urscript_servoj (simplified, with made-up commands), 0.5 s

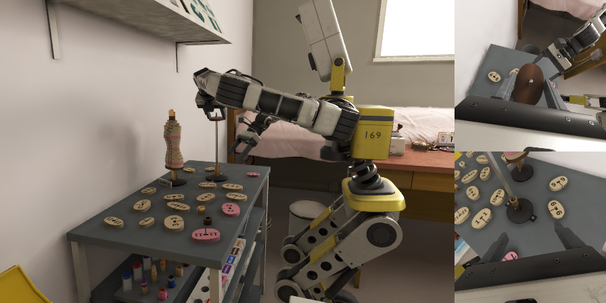R joints 102 70 -117 127 -113 32 23, 439 -172 92, 50 50 -71, 70 -71 0, 95. L joints 107 21 -92 77 -50 60 -38, 497 -66 274, 1 -71 -71, -100 -1 0, 56. Torso joints 286. Base. Camera 128 1033 391, 27 -93 -23, -96 -28 0
right: servoj([1.7798, 1.2298, -2.0378, 2.2241, -1.9638, 0.5604, 0.3943])
right: rq_move(36)
left: servoj([1.8598, 0.3644, -1.6051, 1.3485, -0.8696, 1.0439, -0.6599])
left: rq_move(125)
set_torso([0.286])
set_base([0.000, 0.000, 0.0000])

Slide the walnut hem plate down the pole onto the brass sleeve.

left: servoj([1.6771, 0.3941, -1.6756, 1.4360, -0.9832, 0.8692, -0.7131])
left: rq_move(130)
set_base([0.000, 0.000, 0.0003])
